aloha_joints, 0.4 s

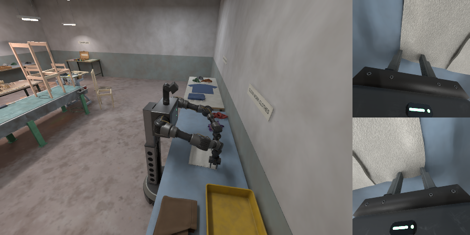R joints 82 10 -119 68 -58 4 62, 574 -150 17, 0 0 -100, 100 -3 0, 46. L joints 82 4 -122 63 -57 7 -118, 579 109 17, 0 0 -100, -100 3 0, 46. Torso joints 808. Base. Camera 416 -1231 1180, -18 84 -50, 98 22 2
[1.429, 0.065, -2.128, 1.097, -1.003, 0.119, -2.061, 0.42, 1.425, 0.180, -2.086, 1.184, -1.016, 0.063, 1.089, 0.42, 0.808, 0.000, 0.000, 0.000]

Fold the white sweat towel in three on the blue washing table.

[1.418, 0.057, -2.135, 1.071, -0.995, 0.127, -2.073, 0.42, 1.413, 0.171, -2.090, 1.159, -1.010, 0.069, 1.077, 0.42, 0.807, 0.000, 0.000, 0.000]
